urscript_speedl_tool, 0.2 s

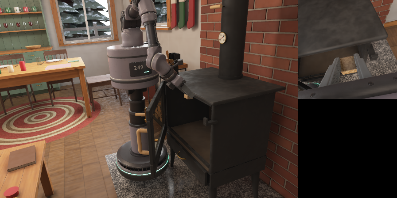R 185 370 1032, 62 74 24, 36 0 -93, 34. Camera 1249, -2 35 94, 100 7 0

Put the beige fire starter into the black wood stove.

speedl(in_tool([-0.071, -0.001, 0.078, 0.00, 0.00, 0.00]), a=5)
rq_move(192)
